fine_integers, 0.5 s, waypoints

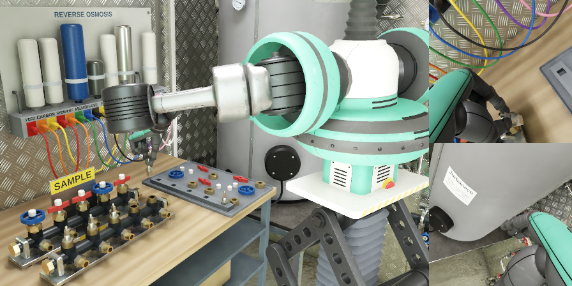R 265 -355 486, -1 0 -100, 88 -48 -1, 96, tips 15 -12 123, 21 106 124, 4 106 125, -13 107 122, -28 104 102. L 549 242 141, 1 1 -100, -95 -30 -1, 0, tips 15 -36 124, 19 -53 126, 6 -44 64, -10 -41 57, -22 -41 52. Base. Camera -505 753 597, 77 -56 -32, -58 -81 1
26458,-35465,48627,-26907,-16024,119,9600,1496,-1203,12307,2111,10565,12424,395,10634,12532,-1254,10670,12162,-2815,10437,10222,54915,24161,14139,-25285,18465,10,0,1472,-3567,12409,1860,-5289,12554,649,-4363,6361,-970,-4113,5706,-2160,-4056,5152,0,0,0

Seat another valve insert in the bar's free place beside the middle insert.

26420,-35509,48595,-26923,-16029,50,9600,1492,-1200,12307,2112,10564,12424,393,10633,12533,-1256,10668,12163,-2817,10435,10223,44078,33303,15774,-25113,18775,74,0,1859,-4959,11891,1840,-4045,12024,648,-4463,6245,-1064,-4285,5549,-2179,-4220,5111,4,-59,-1
